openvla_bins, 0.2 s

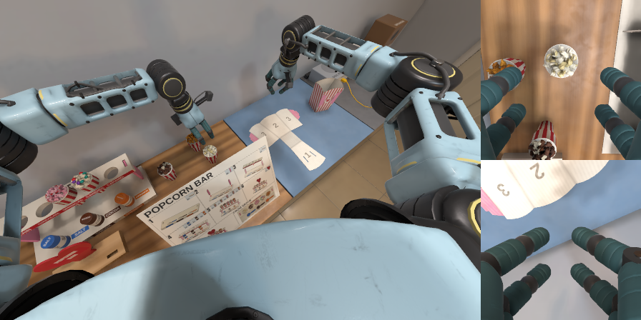R 149 -299 660, -5 23 97, -99 9 -7, 17, tips 19 -17 131, 19 17 131, -19 17 131, -19 -17 131. L -140 -102 572, 14 37 92, 60 70 -38, 64, tips 19 40 131, 19 -40 131, -19 -40 131, -19 40 131. Base. Head -13 62. Camera 682, 0 -47 -88

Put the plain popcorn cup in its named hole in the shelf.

127 128 129 128 128 128 41 128 128 128 128 128 128 128 128 128 128 128 128 127 127 129 128 128 128 147 128 128 128 128 128 128 128 128 128 128 128 128 128 128 128 128 128
